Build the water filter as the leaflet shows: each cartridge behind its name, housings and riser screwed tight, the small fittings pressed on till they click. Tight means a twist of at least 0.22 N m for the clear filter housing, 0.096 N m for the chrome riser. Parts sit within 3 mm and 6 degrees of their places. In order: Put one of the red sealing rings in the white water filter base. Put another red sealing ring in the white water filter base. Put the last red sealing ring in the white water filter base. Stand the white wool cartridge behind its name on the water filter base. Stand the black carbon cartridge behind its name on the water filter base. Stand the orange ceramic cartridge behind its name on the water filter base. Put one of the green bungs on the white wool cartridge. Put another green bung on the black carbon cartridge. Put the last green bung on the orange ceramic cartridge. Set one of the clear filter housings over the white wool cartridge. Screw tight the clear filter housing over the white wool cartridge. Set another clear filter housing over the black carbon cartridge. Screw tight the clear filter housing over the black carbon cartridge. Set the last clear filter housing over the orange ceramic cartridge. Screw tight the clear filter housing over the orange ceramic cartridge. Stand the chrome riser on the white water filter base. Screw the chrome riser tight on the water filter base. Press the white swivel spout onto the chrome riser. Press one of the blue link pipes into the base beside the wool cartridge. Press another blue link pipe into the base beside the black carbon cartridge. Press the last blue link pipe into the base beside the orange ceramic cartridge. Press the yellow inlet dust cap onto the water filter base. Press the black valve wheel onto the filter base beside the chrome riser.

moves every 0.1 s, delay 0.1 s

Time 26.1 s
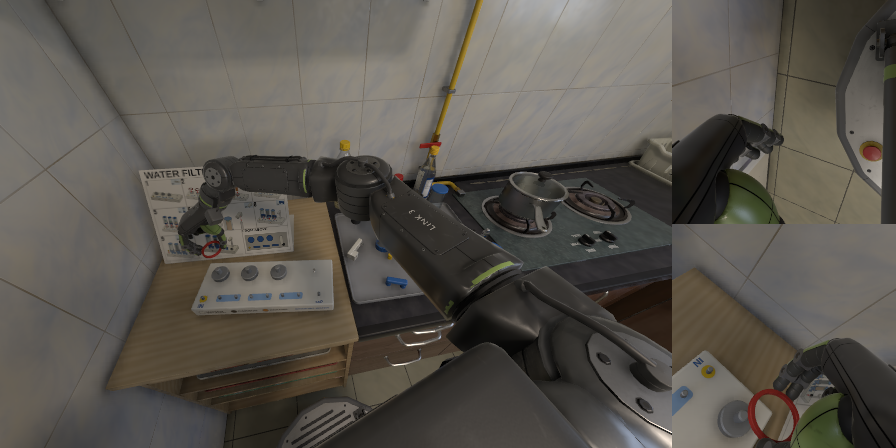C545 R417618342500600500401500484044t516516624i524575625m506576626r490540564l479539559e511560326 L439740204553561441570429489096t515512623i521394624m504394625r487393622l472396602e407622221 E475545

R498534499501509500500e494512495
R501522500500505501500
R502510499
hold
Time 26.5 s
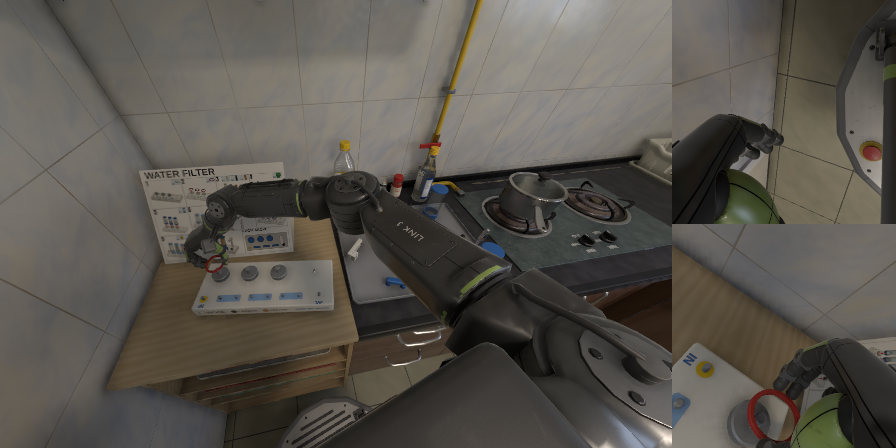C545 R415631342500600499400500496044t516516624i524575625m506575625r490540564l479539559e509564325 L439740204553561441570429489096t515512623i521394624m504394625r487393622l472396602e407622221 E475545

R502499499501500500500
hold
hold
R502503498
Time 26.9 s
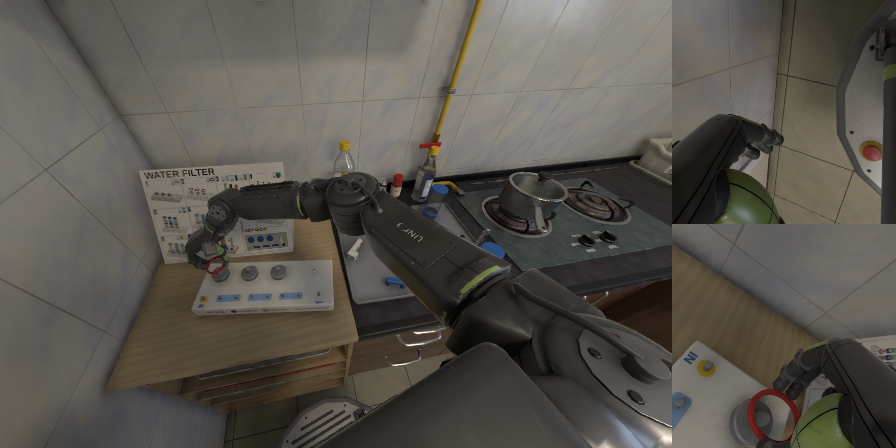C545 R415631342500600500400500496044t516516624i524575625m506575625r490540564l479539559e509564325 L439740204553561441570429489096t515512623i521394624m504394625r487393622l472396602e407622221 E475545

R503509496t499501500
R503513496
R503513498
R502510499t500502500
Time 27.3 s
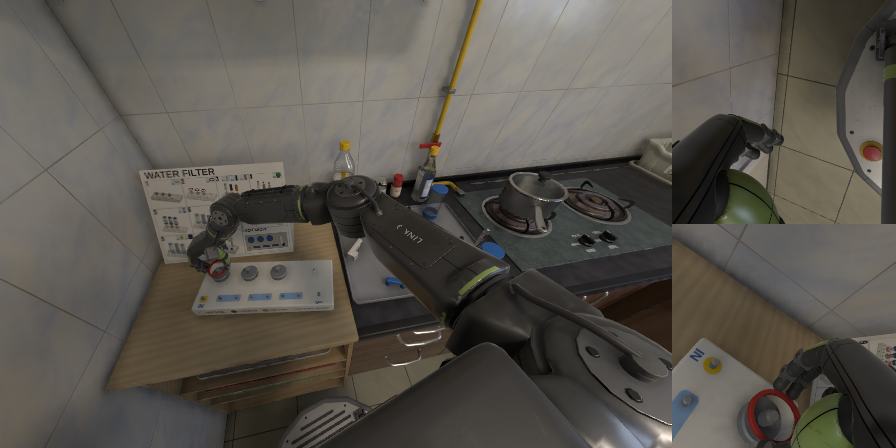C545 R416634341500600500400500496044t515516625i524575625m506575625r490540564l479539559e510566325 L439740204553561441570429489096t515512623i521394624m504394625r487393622l472396602e407622221 E475545

R501506499t500499500i500504500m500504500
R501503499t500497500r500500502l500500501
hold
hold
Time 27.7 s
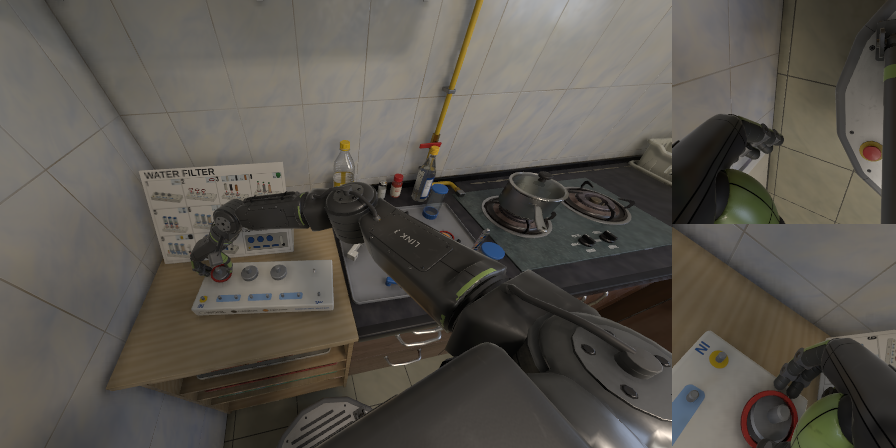C545 R416638341500600500400500496048t515516625i524578625m506578625r490540565l479539559e509569324 L439740204553561441570429489096t515512623i521394624m504394625r487393622l472396602e407622221 E475545

hold
R501500499t500498500i500502500m500502500
R501502499i500503500
R502503499m500502500e501510498
R502503499
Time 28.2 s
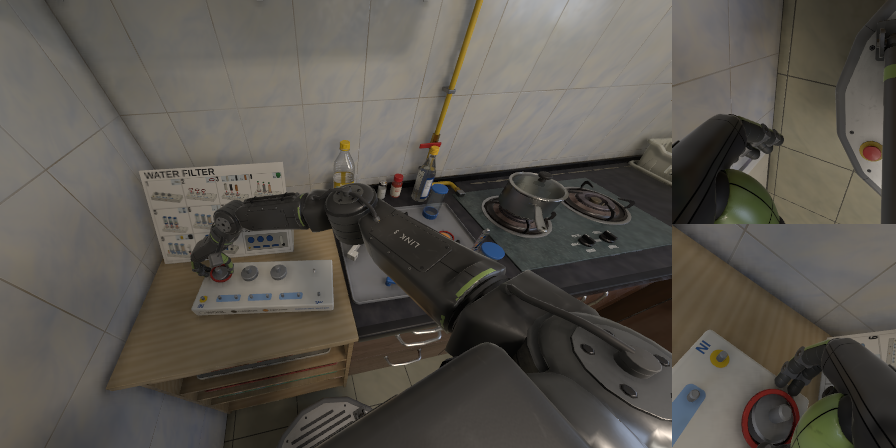C545 R416639341500600500400500496053t515513625i524581625m506581625r490540566l479539560e509570324 L439740204553561441570429489096t515512623i521394624m504394625r487393622l472396602e407622221 E475545

R502504499
R501503499
R501503498e498509498
R501502498e501511497
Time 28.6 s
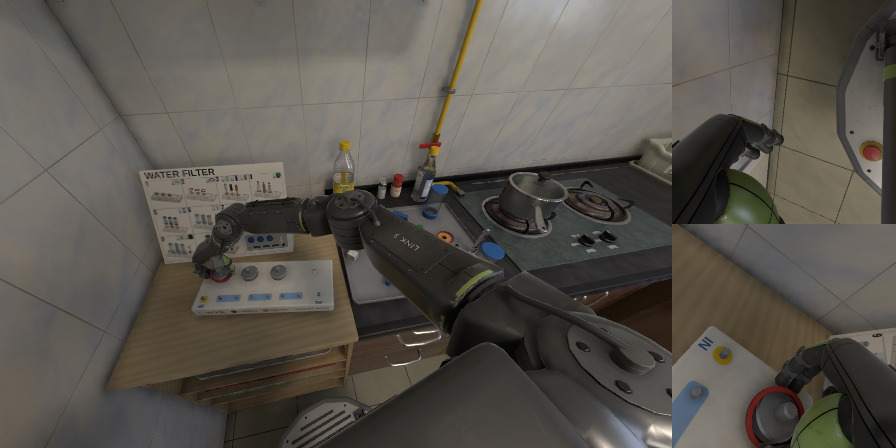C545 R416641341500600500400500496054t515512625i524581625m506581625r490540566l479539560e509573323 L439740204553561441570429489096t515512623i521394624m504394625r487393622l472396602e407622221 E475545

R502502499e500506498
hold
Rt501501500
hold
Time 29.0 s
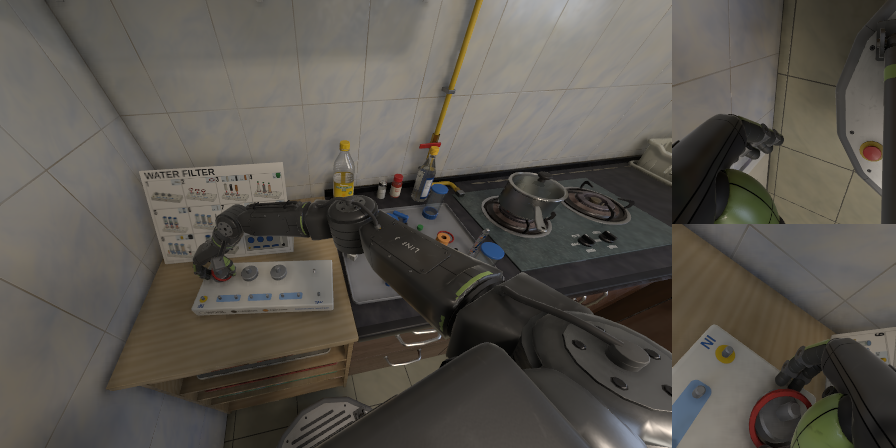C545 R416642341500600500400500496056t514511624i524581625m506581625r490540566l479539560e509575323 L439740205553561441570429489096t515512623i521394624m504394625r487393622l472396602e407622221 E475545

Rt501498500i500504500m500504500
Rt501491500i500510500m500510500
Rt501490500
Rt501492499m500506500
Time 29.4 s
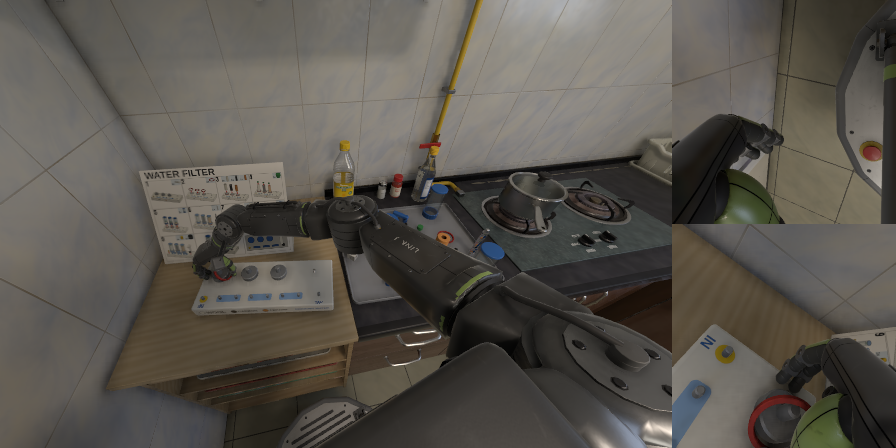C545 R416642341500600500400500496068t515505624i524589625m506587625r490540566l479539560e509575323 L439740205553561441570429489096t515512623i521394624m504394625r487393622l472396602e407622221 E475545

Rt500498500m500504501
Rt499501500
hold
Rm501503500
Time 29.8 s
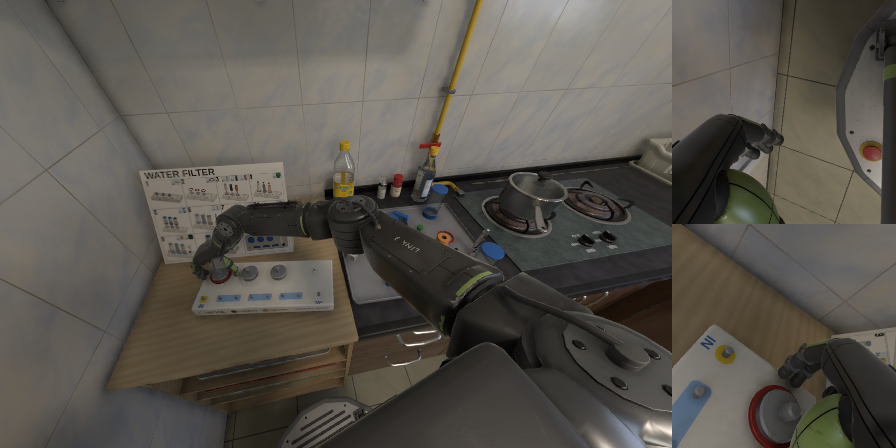C545 R416642341500600500400500496075t515502624i524591625m506592625r490540566l479539560e509575323 L439740205553561441570429489096t515512623i521394624m504394625r487393622l472396602e407622221 E475545

R501500499
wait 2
R501500499t500504500i500495500m500498500
Rt500506500i500493500m500490500
Ri500493500
Rt500505500i500495500m500495500
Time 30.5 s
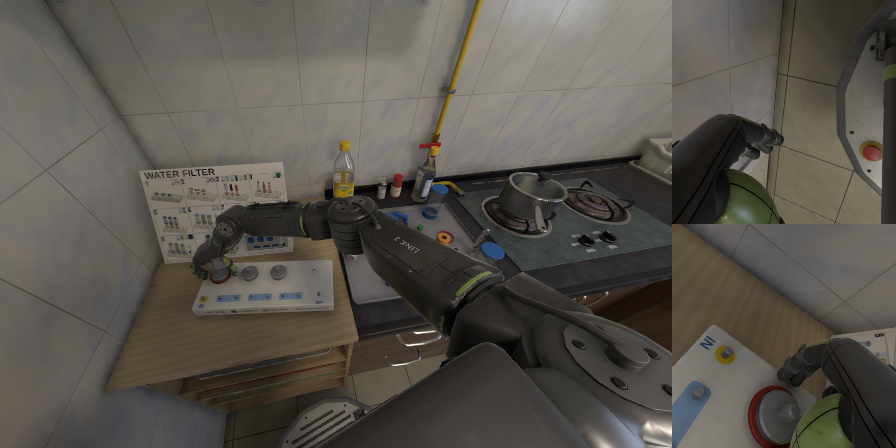C545 R416642340500600500400500496066t515506624i524586625m507587625r490540566l479539560e509575323 L439740205553561441570429489096t515512623i521394624m504394625r487393622l472396602e407622221 E475545

Rt500505500m500496500
Ri500498500m500498500r500500499
Rt500505500i500497500m500496500r500500497l500500498
Rt500505500i500496500m500496500l501500497
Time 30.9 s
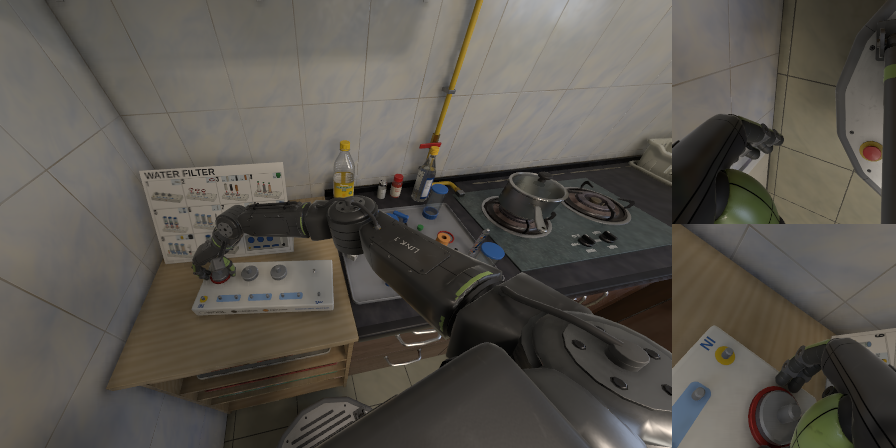C545 R416642340500600500400500496057t515511624i524582625m507583625r490540566l479539559e509575323 L439740205553561441570429489096t515512623i521394624m504394625r487393622l472396602e407622221 E475545

Rt500501500i500500501m500499500r500500501l500500501
Rl500500502
Rt500499500
Ri500501500
hold
Rt500497500i500505500m500503500
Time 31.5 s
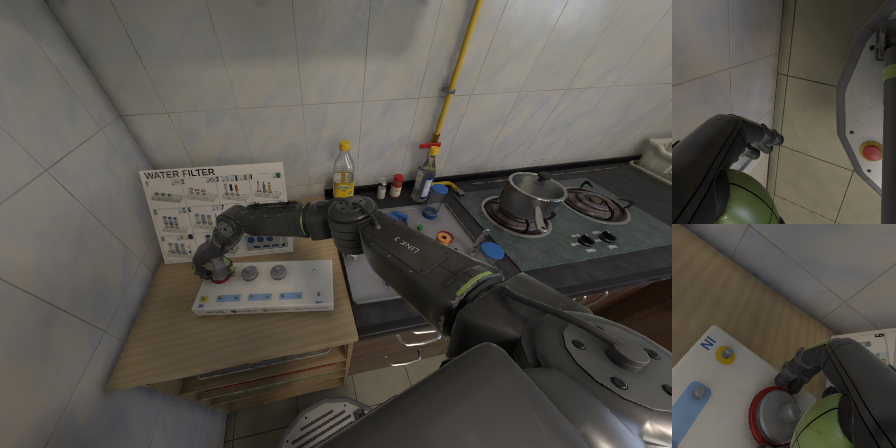C545 R416642340500600500400500496055t515511624i524581626m507582625r490540566l478539560e509575323 L439740205553561441570429489096t515512623i521394624m504394625r487393622l472396602e407622221 E475545

Rt500496500i500507500m500504500
Ri500508500
Ri500507499
hold
Ri500503500
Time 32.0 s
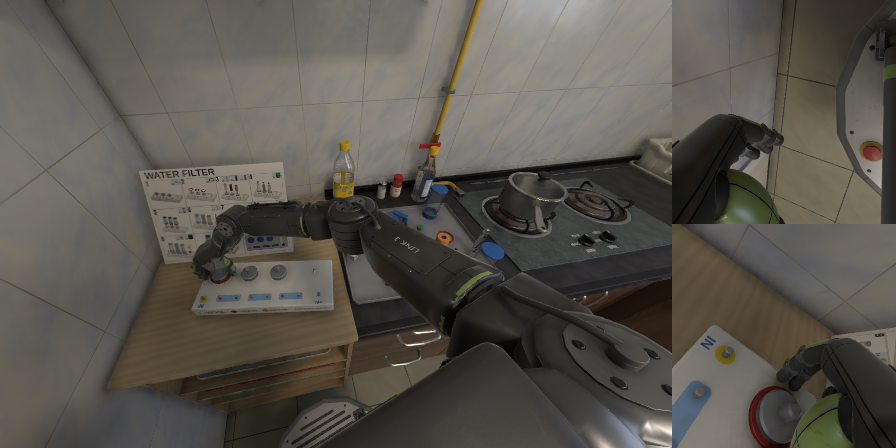C545 R416642340500600500400500496065t515508624i524589625m507586625r490540566l478539560e509575323 L439740205553561441570429489096t515512623i521394624m504394625r487393622l472396602e407622221 E475545

Ri500498501
Ri500496501m499501501
Ri500496500m499502501
R502499499t500496500i500499500m500506501
R502489500i500502500m500507500
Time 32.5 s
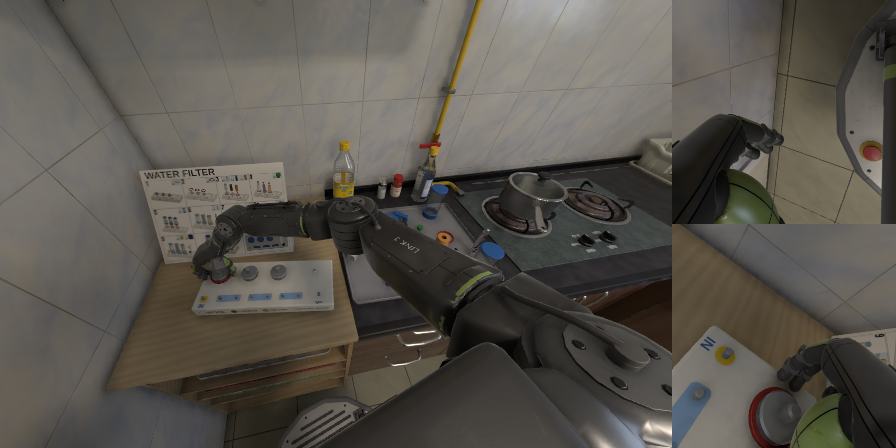C545 R416642340500600500400500496066t515507624i524587625m506586625r490540566l478539560e509575323 L439740205553561441570429489096t515512623i521394624m504394625r487393622l472396602e407622221 E475545

R502476500m500507500
R504460501500502500500m500501500
R507451502499504500500
R514447504499504500500m500498500e516466514
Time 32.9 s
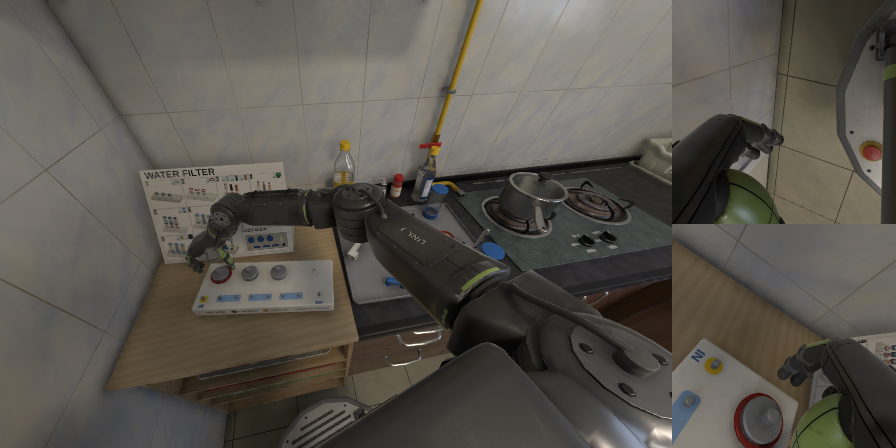C545 R417627341500600500400500499072t515504624i524590626m506592626r490540566l478539560e514566327 L439740204553561441570429489096t515512623i521394624m504394625r487393622l472396602e407622221 E475545

R521449506500505500500
R529453509500506500500
R536458511499506500500
R544468514499506500500
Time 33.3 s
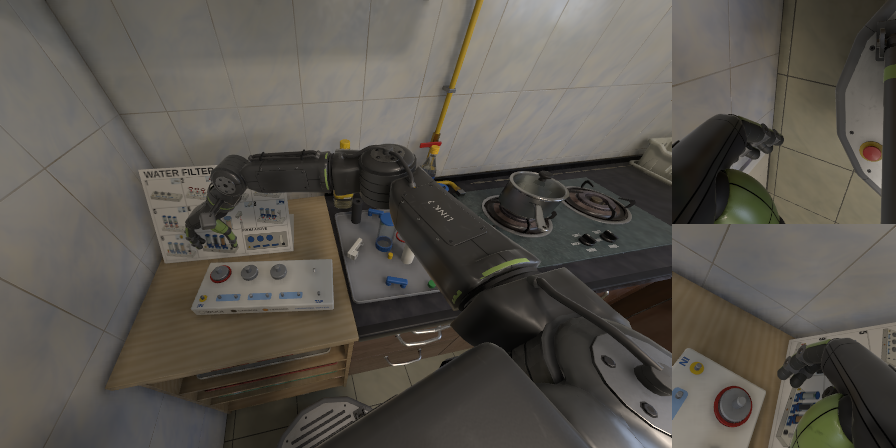C545 R428606344500600500400500507072t515504624i524590626m506591625r490540566l478539560e527552333 L439739205553561441570429489096t515512623i521394624m504394625r487393622l472396602e406621221 E475545

R549475516499506500500e545483509
R552484516499506499500
R553490516500506499500
R554496516500505500500
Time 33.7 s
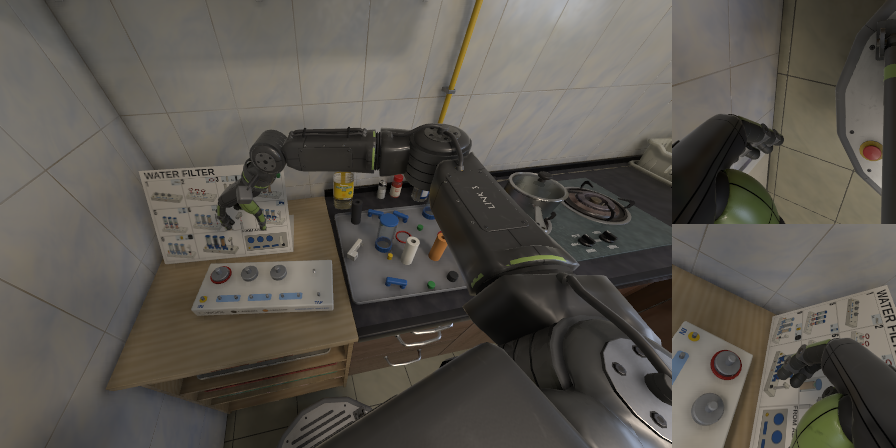C545 R450600351500600500401500516072t515504624i524590626m506591625r490540566l478539560e547548335 L439740204553561441570429489096t515512623i521394624m504394625r487393622l472396602e407622221 E475545

R554497517499505500500e548500497
R554500517499505499500e545501494
R554499517500505499500e544500491
R554499516500506500500
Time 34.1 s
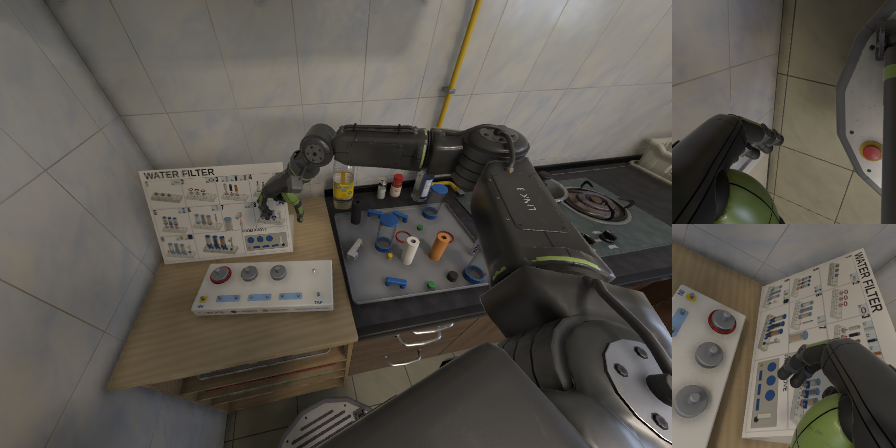C545 R470599357500600500403500523072t515504624i524590626m506591625r490540566l478539560e563548334 L439740204553561441570429489096t515512623i521394624m504394625r487393622l472396602e407622221 E475545

R554498516499506500500
R554500516499505499500
R553499517500505499500
R553499516500505500500e535502481
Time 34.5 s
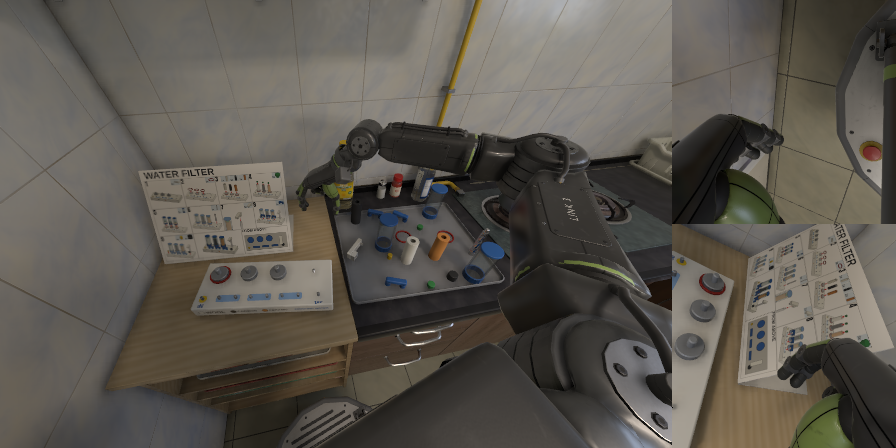C545 R496599366500600500405500532072t515504624i524590626m506591625r490540566l478539560e585550326 L439740204553561441570429489096t515512623i521394624m504394625r487393622l472396602e406622221 E475545

R553499516500506500500e531501481
R553499516500506500500e529502480
R553499516500505499500
R553498516500505499500
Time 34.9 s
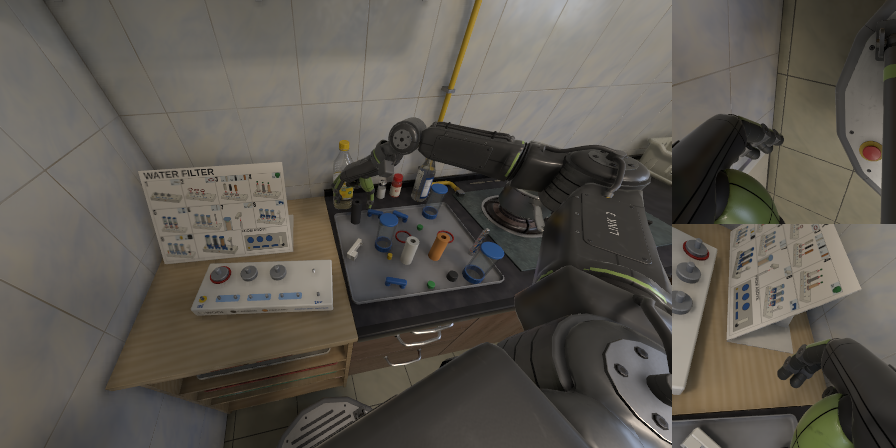C545 R516599372500600500408500539072t515504624i524590626m506591625r490540566l478539560e596551319 L438740204553561441570429489096t515512623i521394624m504394625r487393622l472396602e406622221 E475545

R553499517500505500500
R553502517500505500500
R552505516500506499500
R551511515500506499500
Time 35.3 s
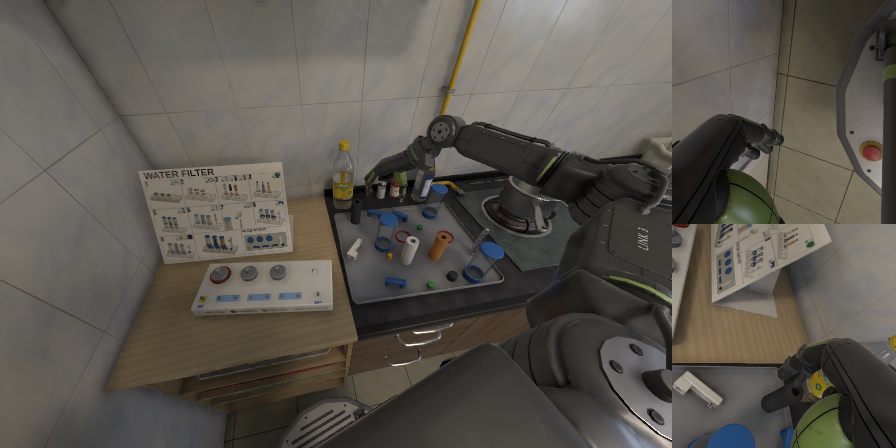C545 R542600380500600500412500547072t515504624i524590626m506591625r490540566l478539560e605553310 L438740205553561441570429489096t515512623i521394624m504394625r487393622l472396602e406622221 E475545

R547519513500506500500
R541531511500506500500
R533540509500505499500
R523547506500505499500e500506500
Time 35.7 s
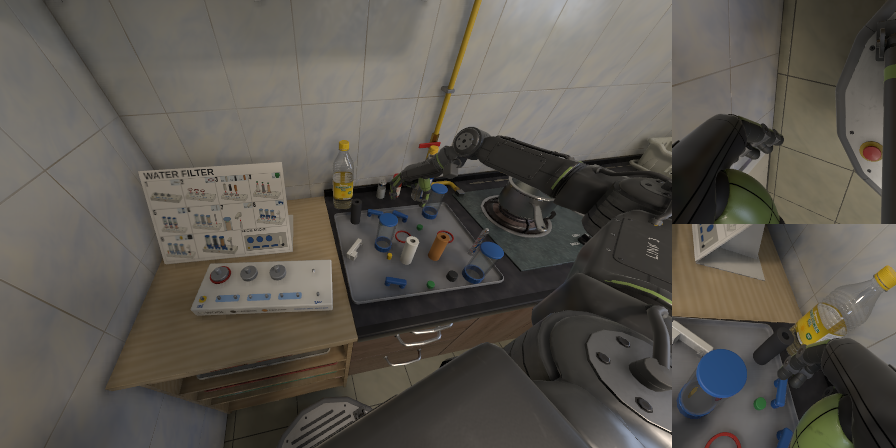C545 R560613386500600499416500554072t515504624i524590626m506591625r490540566l478539560e608556307 L438740205553561441570430489096t515512623i521394624m504394625r487393622l472396602e406622221 E475545

R514551503501504499500e496507505
R507552501501503499500
R502551499
R500544498
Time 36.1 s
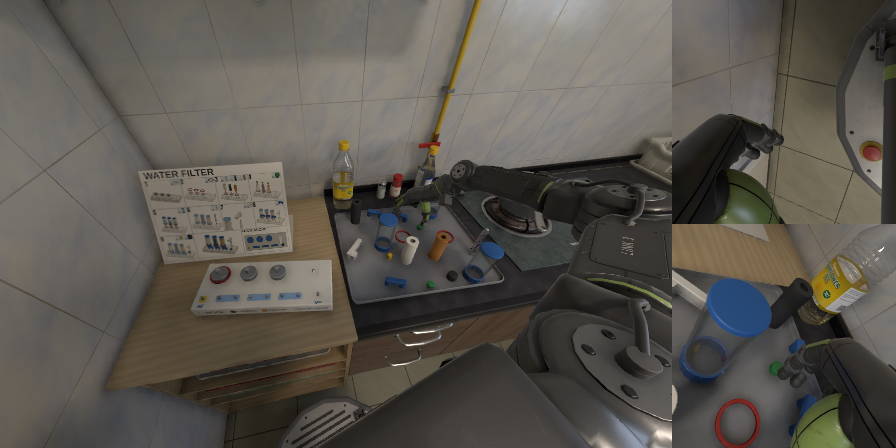C545 R563633387500600499418501558072t515504624i524590626m506591625r490540566l478539560e606559309 L438740205553561441570429489096t515512623i521394624m504394625r487393622l472396602e406622221 E475545

R500534498
R500519498
hold
hold
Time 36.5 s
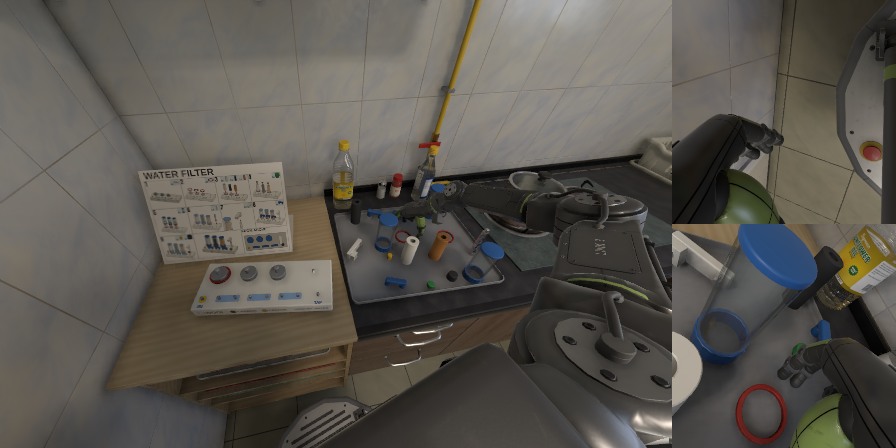C545 R564646387500600499418501558072t515504624i524590626m506591625r490540566l478539560e603565311 L438740204553561441570430489096t515512623i521394624m504394625r487393622l472396602e406622221 E475545

hold
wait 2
R499499499
R497500499
R496502499
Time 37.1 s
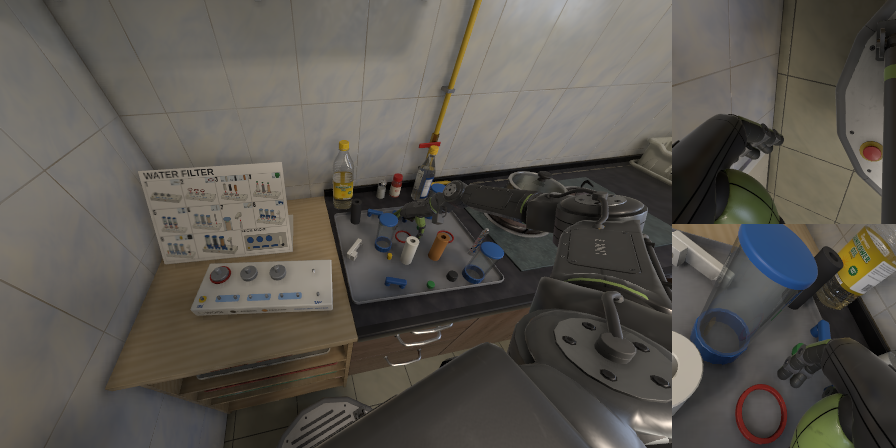C545 R564646387500600500418501558072t515504624i524590626m506591625r490540566l478539560e603565311 L438740204553561441570430489096t515512623i521394624m504394625r487393622l472396602e406622221 E475545

R495503498501500500500
R496503498
R498502499
R499503499
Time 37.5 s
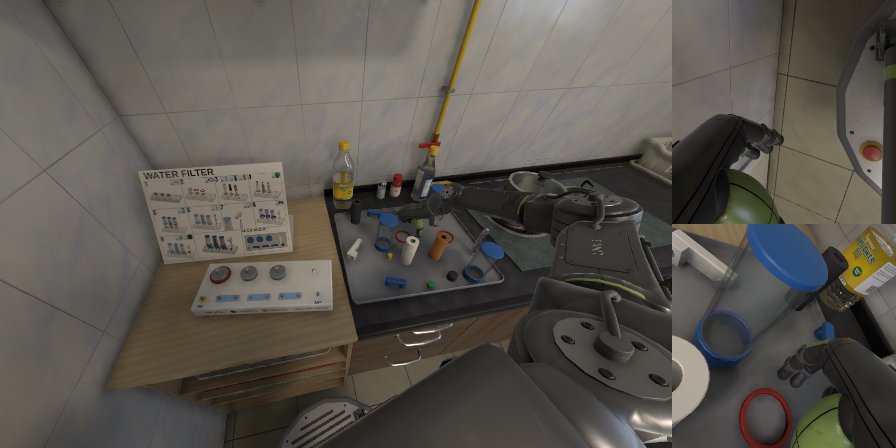C545 R562648387500600500418500558072t515504624i524590626m506591625r490540566l478539560e602566312 L438740204553561441570430489096t515512623i521394624m504394625r487393622l472396602e406622221 E475545

R499504499
R499504499
R499504499
R500503498
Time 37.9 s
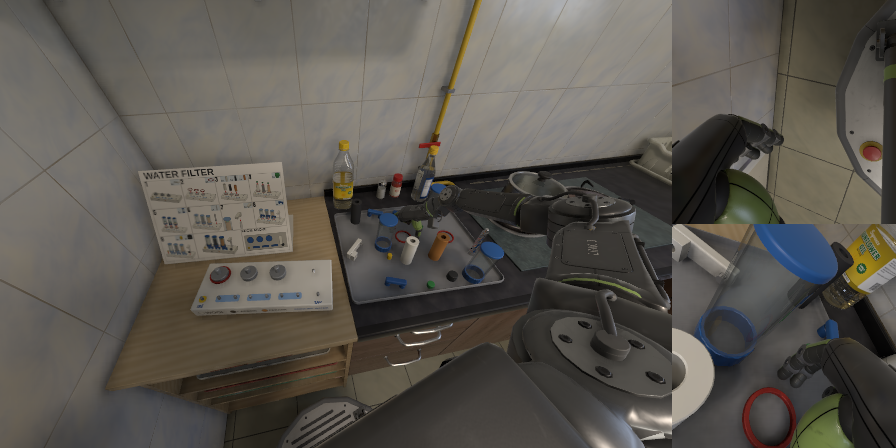C545 R562650387500600500418500558072t515504624i524590626m506591625r490540566l478539560e602567312 L438740204553561441570430489096t515512623i521394624m504394625r487393622l472396602e406622221 E475545

R500503498
R500503499
R500498499
hold
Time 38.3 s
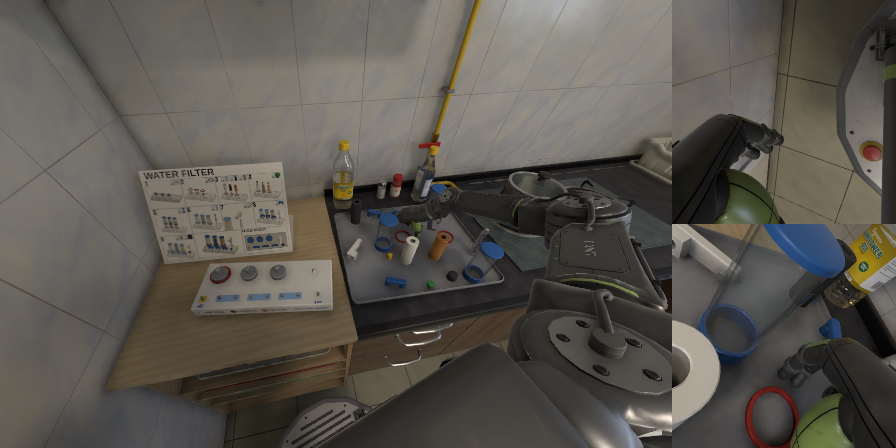C545 R562651387500600501418499558072t515504624i524590625m506590625r490540566l478539560e601568313 L438740205553561441570430489096t515512623i521394624m504394625r487393622l472396602e406622221 E475545

hold
R499499499
hold
hold
Rt500509500i500492500m500492500
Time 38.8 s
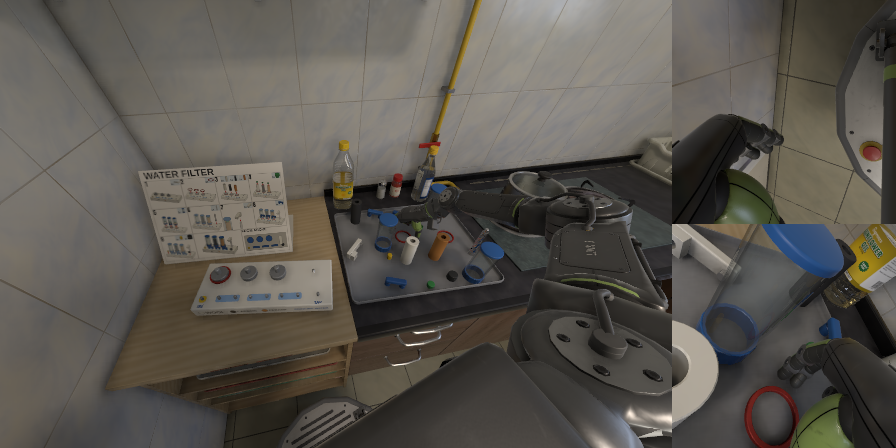C545 R562651387500600500418500558072t515504624i524590625m506590625r490540566l478539560e602567313 L438740205553561441570429489096t515512623i521394624m504394625r487393622l472396602e406622221 E475545

Rt500503500i500499500m500499500
Rt500507500i500497500m500497500r500500498l501500498
Rt500509500i500496500m500495500r500500497l501500497
Rr500500497
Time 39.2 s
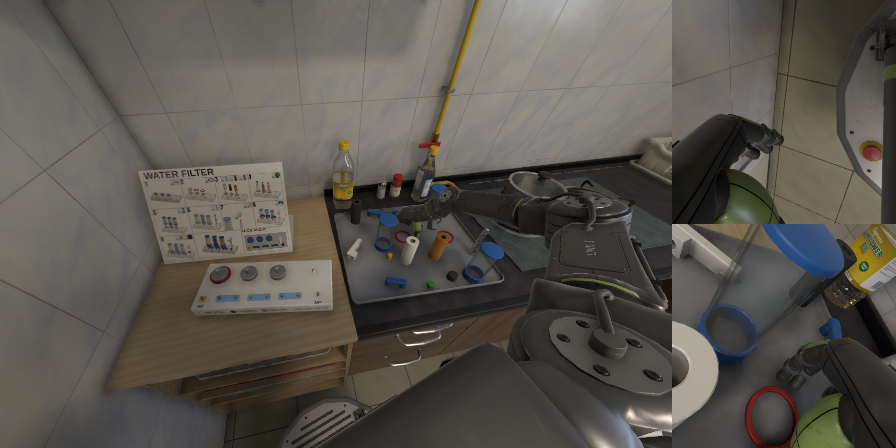C545 R562651387500600500418500558061t515510624i524586626m506587625r490540565l479539559e602567313 L438740205553561441570430489096t515512623i521394624m504394625r487393622l472396602e406622221 E475545

Rt500507500i500495500m500494500r500500497l501500497
Ri500495499m500496499r500500497
Rt500505499i500495499m500496499r500500497l500500498
R500500498t500506499i500495500m500495499l500501498
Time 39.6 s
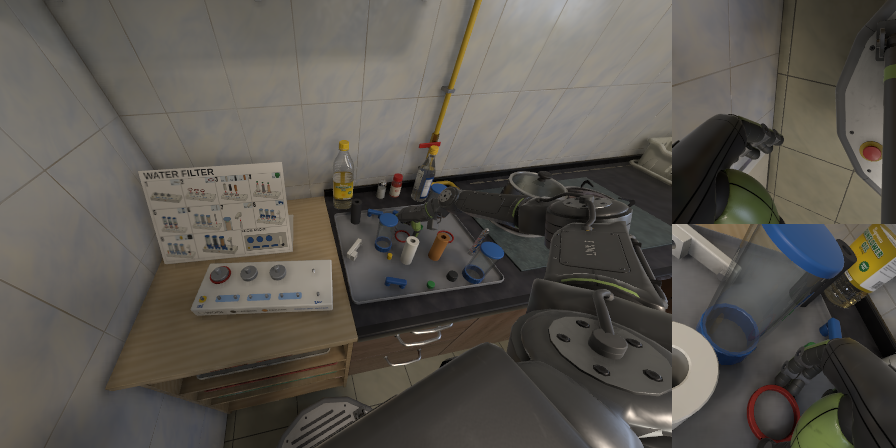C545 R562651387500600500418500558048t515517624i524580625m506580625r490540560l479539555e602567313 L438740205553561441570430489096t515512623i521394624m504394625r487393622l472396602e406622221 E475545

Rm500496500r500501498
R499500498t500502500l500501499
R500501499r499502500
Rr499501501l500500501
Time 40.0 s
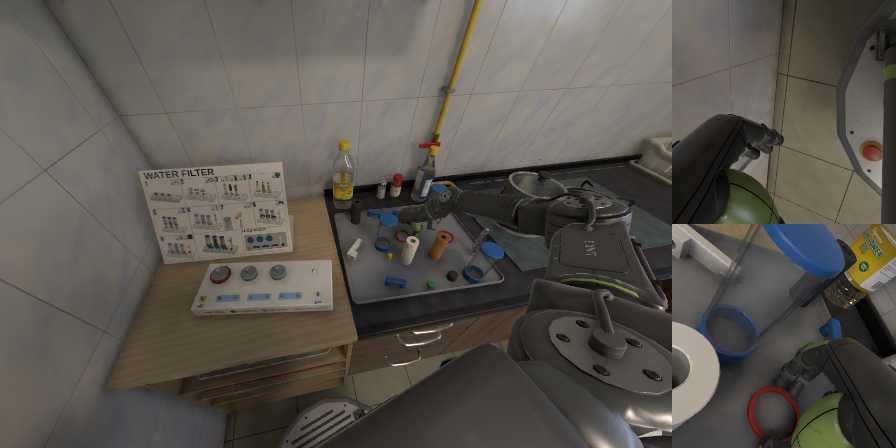C545 R562651387500600501418500558044t515519624i524577625m506577625r490541559l479540553e602567313 L438740205553561441570430489096t515512623i521394624m504394625r487393622l472396602e406622221 E475545

R500501498t501501500m500499500r500500502l500500502
Rr500499502
Rt501500500r500499502l500499502
R500501498r500500502
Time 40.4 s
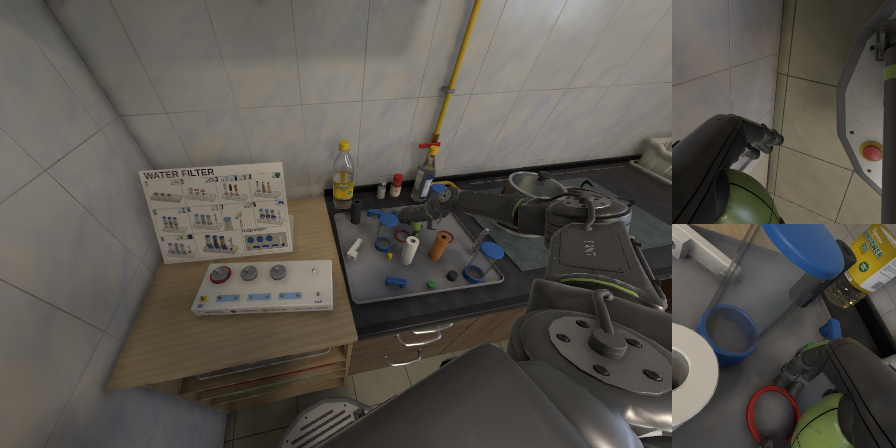C545 R562651387500600500418500558045t515518624i524578625m506578625r490541561l478540555e602567313 L438740205553561441570429489096t515512623i521394624m504394625r487393622l472396602e406622221 E475545

Ri500499500r500500502l501500502
Rt500501500
R500496499t500501500r500500501
R500486499r500500501l500500501
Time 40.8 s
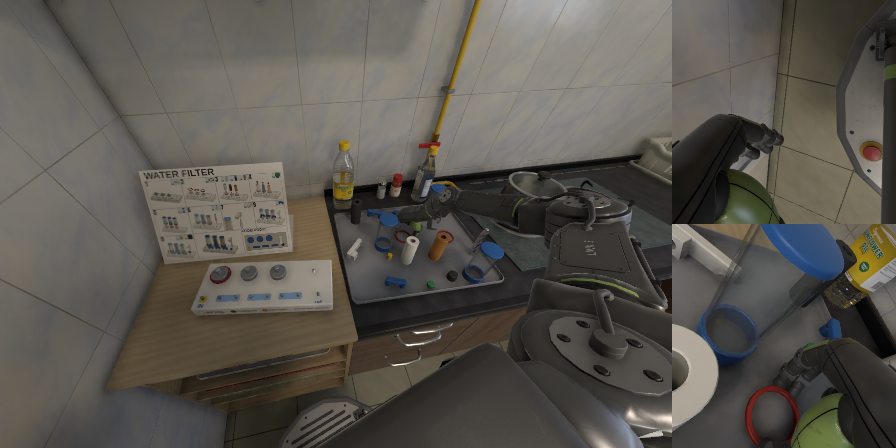C545 R562650387501600500418500558045t515517624i524578626m506578625r490541563l479540557e602567313 L438740205553561441570429489096t515512623i521394624m504394625r487393622l472396602e406622221 E475545

R500474499500500501500
R500459499t500498500i499501500m500502500
R499449499t500496500i500502500r500500502l500500501
R499444499i500502500
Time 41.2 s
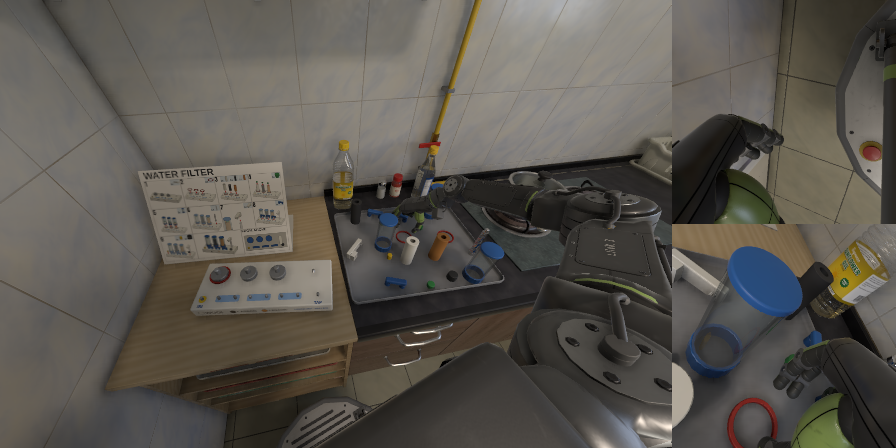C545 R562638387500600500418500558046t515517624i524578625m506578625r490541564l479540558e604563310 L438740204553561441570429489096t515512623i521394624m504394625r487393622l472396602e406622221 E475545

R500458499l500500501
R500481499
R499496499
hold
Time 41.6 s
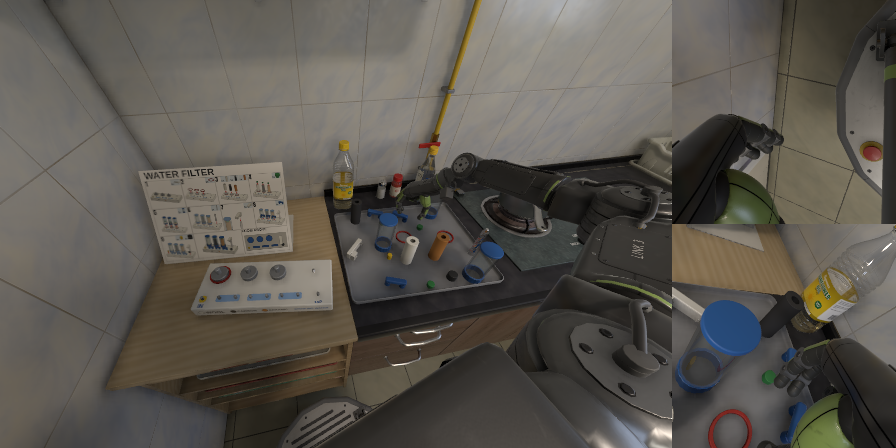C545 R562624387500600500418500558050t515514624i524579625m506579625r490541566l478540559e608559307 L438740205553561441570430489096t515512623i521394624m504394625r487393622l472396602e406622221 E475545

hold
R500506498t500490500i500511500m500511500
R500514497t500489500
R500523497
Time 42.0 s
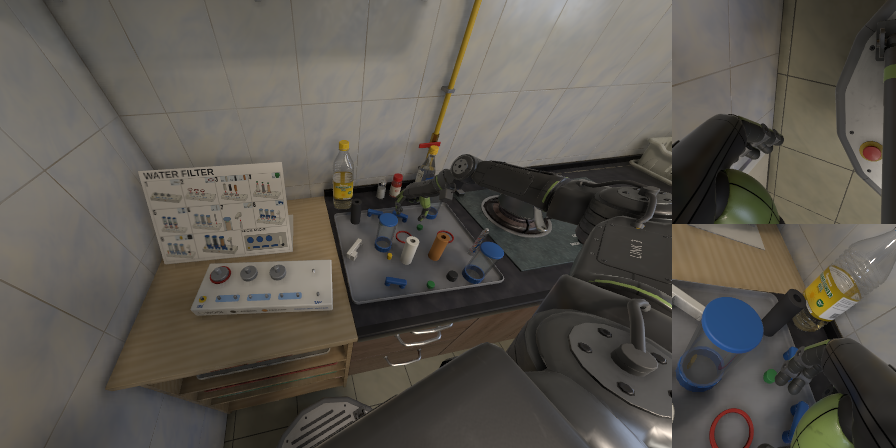C545 R562628386500600500418500558066t515507624i524588626m506587625r490541566l478540559e607560308 L438740205553561441570429489096t515512623i521394624m504394625r487393622l472396602e406622221 E475545

R500528497
R501530497
R501529497
R501523498
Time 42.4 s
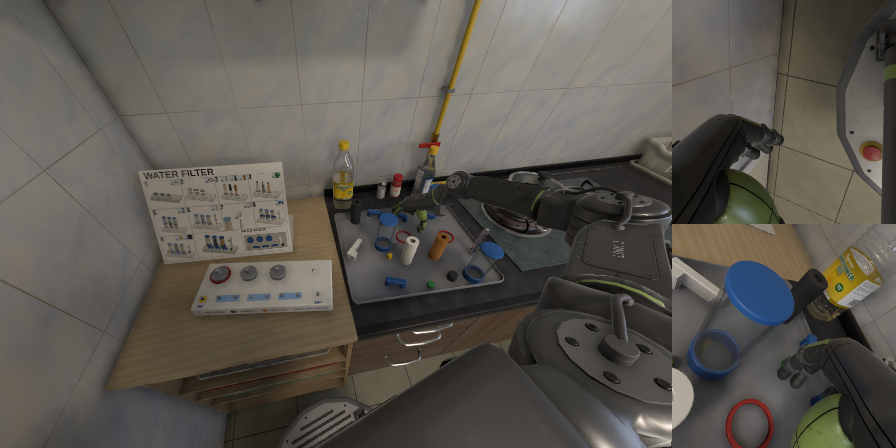C545 R562641386500600500418500558072t515503624i524590625m506590625r490541566l478540559e605564309 L438740204553561441570430489096t515512623i521394624m504394625r487393622l472396602e406622221 E475545

R500515498
R500507498
hold
hold
